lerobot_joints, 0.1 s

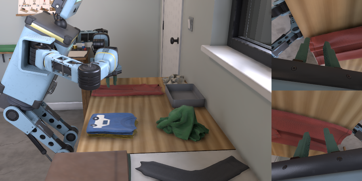R joints 108 44 -79 125 -91 79 -38, 407 -102 87, -2 31 -95, -88 -45 -13, 32. L joints 115 47 -91 141 -96 74 -23, 321 108 69, -2 -27 -96, 88 -45 11, 32. Torso joints 367. Base. Camera 465 -1551 602, 5 93 -36, 100 -6 0
{"right_j1.pos": 108.3, "right_j2.pos": 43.8, "right_j3.pos": -79.3, "right_j4.pos": 124.9, "right_j5.pos": -91.4, "right_j6.pos": 79.5, "right_j7.pos": -38.1, "right_grip.pos": 29, "left_j1.pos": 114.6, "left_j2.pos": 46.6, "left_j3.pos": -91.1, "left_j4.pos": 141.2, "left_j5.pos": -96.2, "left_j6.pos": 74.0, "left_j7.pos": -23.3, "left_grip.pos": 29, "t1.pos": 367.0, "forward.pos": 0.0, "left.pos": 0.0, "turn_left.pos": 0.0}

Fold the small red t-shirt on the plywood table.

{"right_j1.pos": 105.9, "right_j2.pos": 46.2, "right_j3.pos": -79.3, "right_j4.pos": 132.0, "right_j5.pos": -94.2, "right_j6.pos": 77.4, "right_j7.pos": -26.7, "right_grip.pos": 29, "left_j1.pos": 112.7, "left_j2.pos": 46.9, "left_j3.pos": -90.8, "left_j4.pos": 142.2, "left_j5.pos": -98.8, "left_j6.pos": 72.5, "left_j7.pos": -15.1, "left_grip.pos": 29, "t1.pos": 367.0, "forward.pos": 0.1, "left.pos": 0.0, "turn_left.pos": 0.0}
